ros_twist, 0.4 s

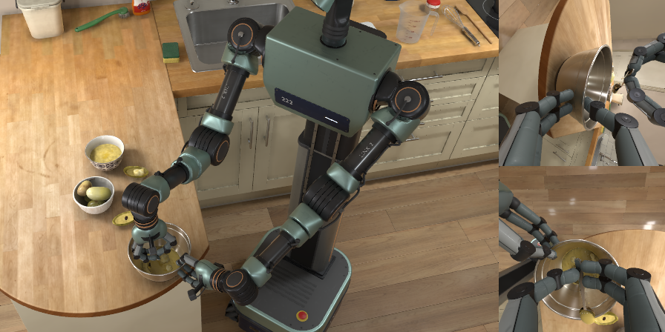R 608 -191 136, -1 10 -100, 75 -66 -7, 2, tips 0 -12 130, 12 7 130, -12 8 130. L 574 -133 90, -11 -87 -48, -6 -47 88, 12, tips 0 8 145, 12 -20 146, -12 -21 147. Camera 1249 416 1495, -58 -31 -75, -52 86 5

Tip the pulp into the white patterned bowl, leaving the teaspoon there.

right_twist: {linear: {x: 0.020, y: -0.128, z: 0.014}, angular: {x: -0.32, y: 0.00, z: 0.19}}
right_gripper: {position: 0.000}
right_thumb: {thumb_x: 0.000, thumb_y: 0.000, thumb_z: 0.000}
right_index: {index_x: 0.000, index_y: 0.000, index_z: 0.000}
right_middle: {middle_x: 0.000, middle_y: 0.000, middle_z: 0.000}
left_twist: {linear: {x: 0.000, y: 0.000, z: 0.000}, angular: {x: 0.00, y: 0.00, z: 0.00}}
left_gripper: {position: 0.000}
left_thumb: {thumb_x: 0.000, thumb_y: 0.000, thumb_z: 0.000}
left_index: {index_x: 0.000, index_y: 0.000, index_z: 0.000}
left_middle: {middle_x: 0.000, middle_y: 0.000, middle_z: 0.000}
